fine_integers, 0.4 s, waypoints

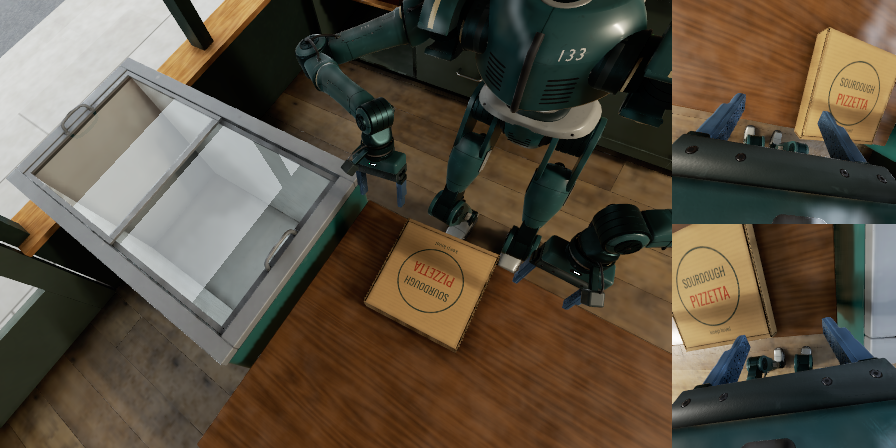R 428 -172 978, 29 16 -94, 9 -99 -14, 90. L 456 217 987, 33 -17 -93, 8 -97 21, 90. Base. Camera 772 148 1800, -24 -40 -88, -57 80 -20
42809,-17193,97844,-29553,-1069,-4532,9027,45603,21669,98708,29021,1649,4777,9037,0,0,0

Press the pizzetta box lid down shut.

done
